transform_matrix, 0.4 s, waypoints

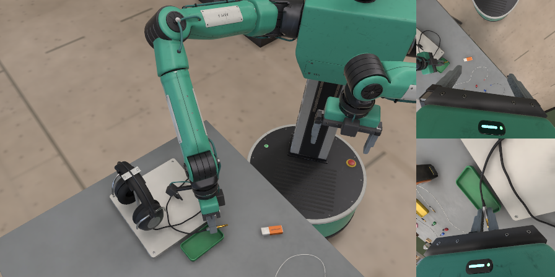R 701 -288 39, 31 23 -92, -84 -39 -38, 11. L 563 -16 343, 0 0 -100, 0 100 0, 110. Camera 1223 -158 1112, -60 -16 -78, -26 97 0
right matrix: 0.447 -0.839 0.312 0.701 -0.892 -0.389 0.232 -0.288 -0.073 -0.381 -0.922 0.039; gripper: 0.011
left matrix: -1.000 -0.001 -0.002 0.563 -0.001 1.000 0.004 -0.016 0.002 0.004 -1.000 0.343; gripper: 0.110

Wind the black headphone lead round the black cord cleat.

right matrix: 0.946 -0.305 0.107 0.619 -0.324 -0.889 0.325 -0.207 -0.004 -0.342 -0.940 0.037; gripper: 0.000
left matrix: -1.000 -0.001 -0.001 0.563 -0.001 1.000 0.001 -0.015 0.001 0.001 -1.000 0.343
